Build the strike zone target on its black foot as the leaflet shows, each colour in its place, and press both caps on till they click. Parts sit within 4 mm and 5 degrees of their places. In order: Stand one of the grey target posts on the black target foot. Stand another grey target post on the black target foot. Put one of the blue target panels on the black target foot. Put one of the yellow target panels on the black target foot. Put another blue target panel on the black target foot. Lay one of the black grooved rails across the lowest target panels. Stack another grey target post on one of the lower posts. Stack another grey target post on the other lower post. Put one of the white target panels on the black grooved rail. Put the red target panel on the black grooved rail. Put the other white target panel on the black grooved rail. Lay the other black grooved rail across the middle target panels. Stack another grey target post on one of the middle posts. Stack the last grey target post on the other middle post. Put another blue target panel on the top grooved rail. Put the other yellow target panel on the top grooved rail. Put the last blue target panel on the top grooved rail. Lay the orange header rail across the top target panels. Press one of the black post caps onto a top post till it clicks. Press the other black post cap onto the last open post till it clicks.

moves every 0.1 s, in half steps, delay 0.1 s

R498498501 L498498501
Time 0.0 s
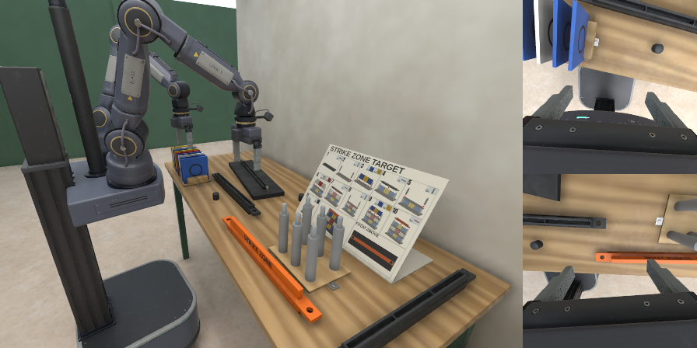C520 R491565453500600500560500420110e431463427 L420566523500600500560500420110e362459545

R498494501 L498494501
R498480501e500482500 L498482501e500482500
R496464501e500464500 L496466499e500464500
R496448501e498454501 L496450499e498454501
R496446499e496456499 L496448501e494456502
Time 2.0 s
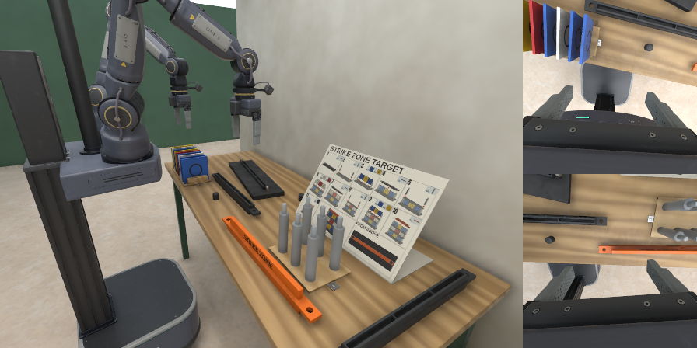C520 R490544455500600500558500418110e430441432 L420545526500600500558500418110e364438551

B530544470
B531546468
B527540472
B522531478
B513519487
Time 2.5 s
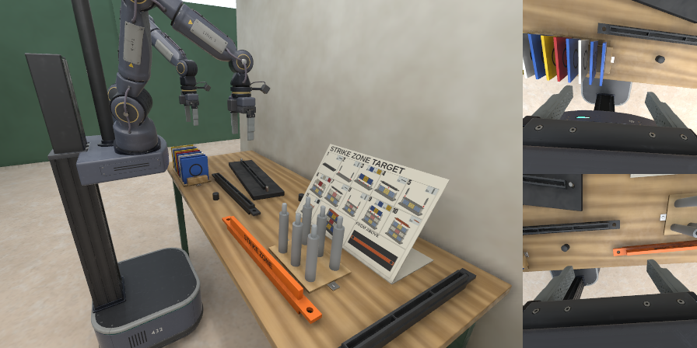C520 R487543469500600500549500413110e424441450 L425545547500600500549500413110e371438576

hold
hold
hold
hold
hold
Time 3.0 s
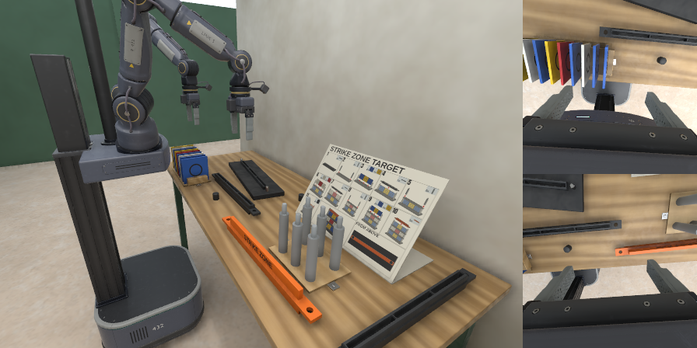C520 R487543468500600500548500412110e424441451 L425545547500600500548500413110e371438577

hold
hold
hold
R509510481500500500460 L487502527500498500500
R523522458500500500460 L475506555500494500500
R536536433500500500460 L461510587500490500500
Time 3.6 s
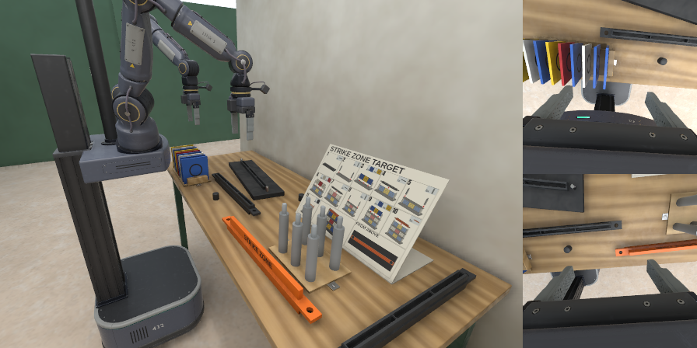C520 R488545466500600500548500413110e427442451 L424545551499600500549500413110e368438580

R542544417 L454514604500490500500
R547548407 L448516613500488500500
R550548408499500498460 L450514611500488500500
R552550407499500498461 L447514616502488499500
R551550405 L447514618502488499500
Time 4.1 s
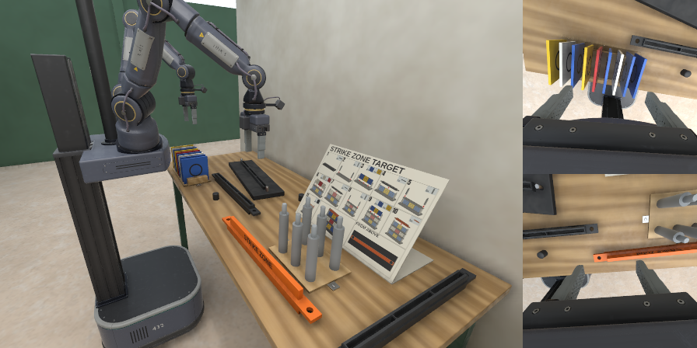C520 R500556447499600501548501413070e438449449 L413549575500600499557500418110e357437588

R549548404 L447514616500488500500
R548548409 L450514613500490500500
R548548409 L449514615502490499500
R546544415 L450514613502488499500
R536536433 L450514613502488499500
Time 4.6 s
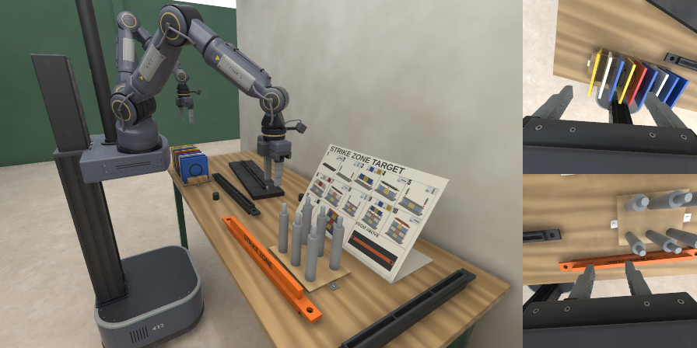C520 R514569422499600501549501413046e452466440 L400553605500600499565499424110e346438592

R528526452 L451514610502488501500
R513510475 L460512589502490501500
L471508563500494500500
L483504534
hold
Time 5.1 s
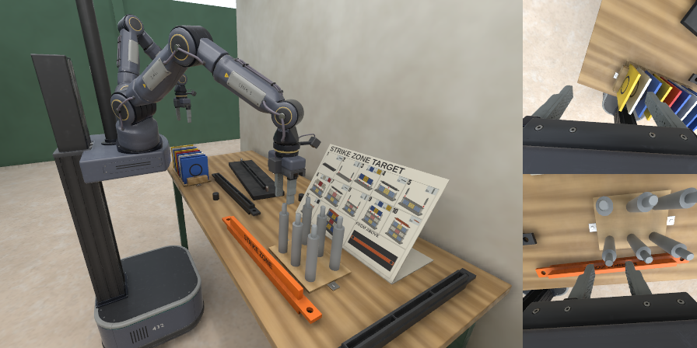C520 R520575411500600500549500413046e458476436 L388556631500600499572499431110e347440597

hold
hold
hold
hold
R496496501
L496498501
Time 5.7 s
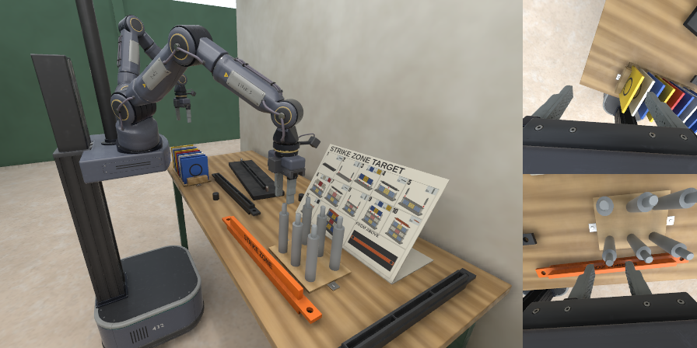C520 R520575411500600500549500413046e457476436 L388556631500600500572500431110e347440597

hold
hold
hold
R501524502
R501550504
R501574502
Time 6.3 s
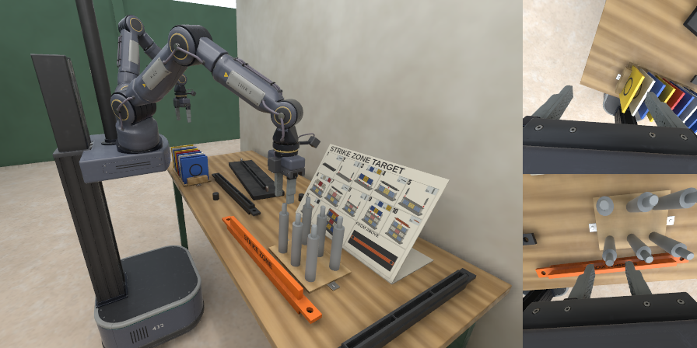C520 R520579411500600500549500413046e459479435 L388556631500600500572500431110e347440597

R500580500
R498572501
R498556501499500498472
R498532499
hold
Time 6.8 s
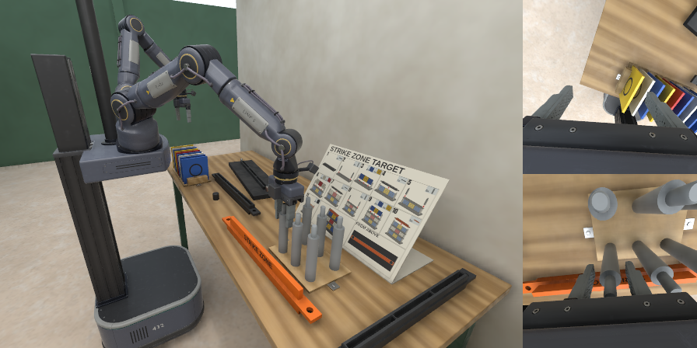C520 R520596411500600500549500413046e463488434 L388556631500600500572500431110e347440597

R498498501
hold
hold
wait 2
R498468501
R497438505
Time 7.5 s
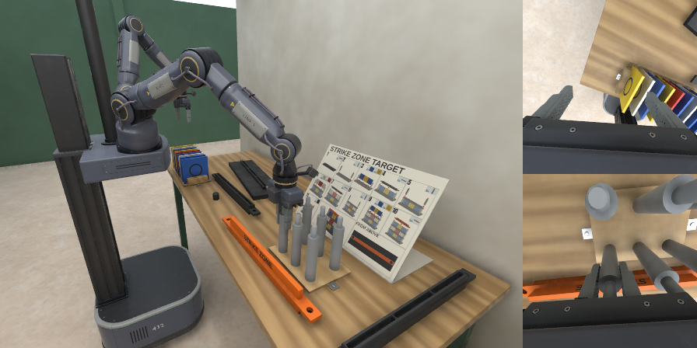C520 R520597411500600500549500413027e463488434 L388556631500600500572500431110e347440597

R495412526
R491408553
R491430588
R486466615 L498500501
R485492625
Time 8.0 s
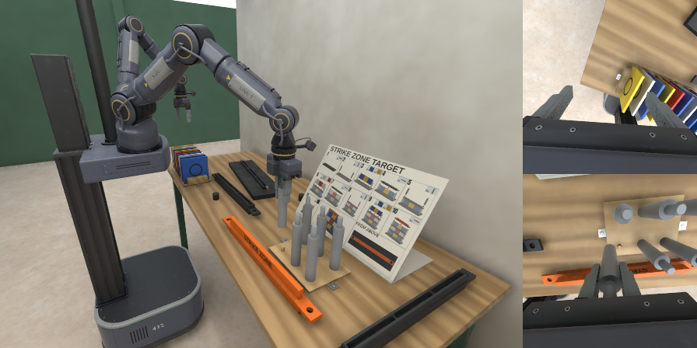C520 R519578425501600500549500413027e458471443 L388556631500600500572500431110e347440597

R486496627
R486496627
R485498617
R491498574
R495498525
